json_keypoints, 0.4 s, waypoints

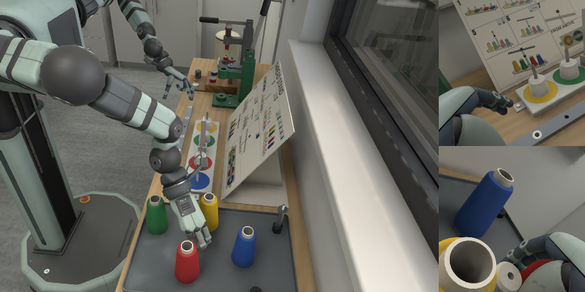R 528 -352 811, 19 3 -98, 46 -88 6, 31, tips 12 18 104, 20 61 105, 5 61 105, -8 34 49. L 382 222 839, 6 -50 -86, -100 1 -7, 81, tips 13 11 103, 20 -89 104, 5 -89 105, -8 -34 56. Base. Camera 558 -787 1430, -1 78 -62, 100 6 7
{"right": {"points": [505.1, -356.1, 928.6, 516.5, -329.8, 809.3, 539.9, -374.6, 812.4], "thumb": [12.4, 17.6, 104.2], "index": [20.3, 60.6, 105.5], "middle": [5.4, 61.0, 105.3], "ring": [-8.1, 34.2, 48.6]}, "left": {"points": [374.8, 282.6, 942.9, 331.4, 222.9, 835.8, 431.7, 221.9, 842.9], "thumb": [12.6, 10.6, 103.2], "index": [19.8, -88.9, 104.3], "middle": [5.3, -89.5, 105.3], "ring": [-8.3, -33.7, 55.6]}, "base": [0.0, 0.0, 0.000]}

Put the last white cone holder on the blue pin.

{"right": {"points": [465.0, -318.5, 1004.3, 476.1, -296.6, 885.5, 497.8, -324.5, 887.7], "thumb": [13.4, 29.6, 102.2], "index": [19.7, 55.3, 104.6], "middle": [4.9, 54.4, 103.8], "ring": [-9.1, 35.9, 47.0]}, "left": {"points": [374.5, 282.7, 943.1, 331.0, 223.0, 836.0, 431.4, 222.0, 843.1], "thumb": [12.6, 10.3, 103.3], "index": [19.9, -89.0, 104.3], "middle": [5.4, -89.5, 105.3], "ring": [-8.4, -33.3, 55.6]}}
